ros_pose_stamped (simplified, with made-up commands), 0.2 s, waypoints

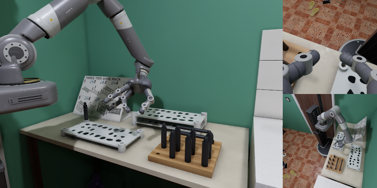R 421 -211 189, -62 -42 -66, -58 82 3, 35, tips 0 -30 176, 30 125 157, 0 28 178, -30 125 157. Camera -94 -797 410, 67 71 -20, 72 -69 -2
pose: {position: {x: 0.4215, y: -0.2113, z: 0.1889}, orientation: {x: 0.281, y: -0.867, z: 0.113, w: 0.396}}
gripper: {position: 0.0353}
thumb: {thumb_x: 0.0000, thumb_y: -0.0305, thumb_z: 0.1756}
index: {index_x: 0.0303, index_y: 0.1248, index_z: 0.1569}
middle: {middle_x: 0.0000, middle_y: 0.0281, middle_z: 0.1775}
ring: {ring_x: -0.0303, ring_y: 0.1248, ring_z: 0.1569}

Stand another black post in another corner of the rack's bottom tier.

pose: {position: {x: 0.4280, y: -0.2367, z: 0.1888}, orientation: {x: 0.349, y: -0.841, z: 0.151, w: 0.385}}
gripper: {position: 0.0354}
thumb: {thumb_x: 0.0000, thumb_y: -0.0306, thumb_z: 0.1755}
index: {index_x: 0.0303, index_y: 0.1249, index_z: 0.1572}
middle: {middle_x: 0.0000, middle_y: 0.0277, middle_z: 0.1774}
ring: {ring_x: -0.0303, ring_y: 0.1249, ring_z: 0.1572}
